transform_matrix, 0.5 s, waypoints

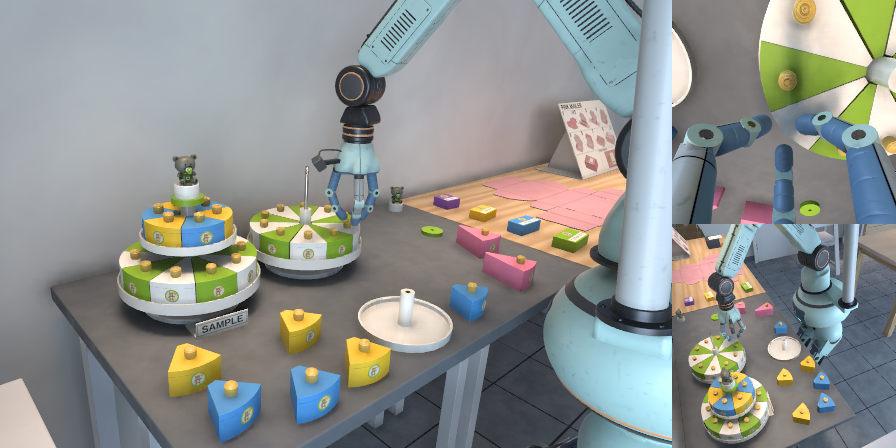R 444 132 126, -1 0 -100, 82 -58 -1, 26, tips 0 -21 146, 18 10 146, -18 10 146. Base. Camera -232 819 455, 68 -65 -34, -67 -74 5
matrix: 0.578 0.816 -0.009 0.444 0.816 -0.578 -0.001 0.132 -0.006 -0.007 -1.000 0.126; gripper: 0.026; thumb: 0.000 -0.021 0.146; index: 0.018 0.010 0.146; middle: -0.018 0.010 0.146
base: 0.000 0.000 0.000

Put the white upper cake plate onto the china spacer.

matrix: 0.925 0.381 -0.008 0.327 0.381 -0.925 0.002 0.173 -0.007 -0.004 -1.000 0.111; gripper: 0.040; thumb: 0.000 -0.028 0.146; index: 0.024 0.014 0.146; middle: -0.024 0.014 0.146
